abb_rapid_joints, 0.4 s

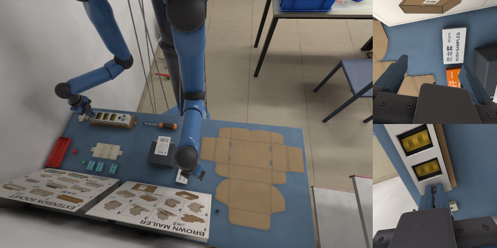R joints 18 -7 111 0 -104 -121, 374 -313 61, 0 0 -100, 98 21 0, 8. L joints 25 -1 113 0 -112 -25, 388 360 107, 0 0 -100, 0 -100 0, 94. Torso joints 744. Base. Camera 504 496 921, -34 -30 -89, -50 86 -10
T_ROB_R: MoveAbsJ [18.4,-7.1,111.0,0.0,-103.9,-120.5], vmax, fine, tool0;
T_ROB_R: g_MoveTo 7.7;
T_ROB_L: MoveAbsJ [25.1,-0.9,113.0,0.0,-112.1,-25.1], vmax, fine, tool0;
T_ROB_L: g_MoveTo 94.0;
Set_torso [744.1];
Set_base [0.0,0.0,0.0];

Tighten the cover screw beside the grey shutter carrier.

T_ROB_R: MoveAbsJ [18.5,-7.1,111.0,0.0,-103.9,-65.1], vmax, fine, tool0;
T_ROB_R: g_MoveTo 5.5;
T_ROB_L: MoveAbsJ [25.1,-0.9,113.1,0.0,-112.1,-25.1], vmax, fine, tool0;
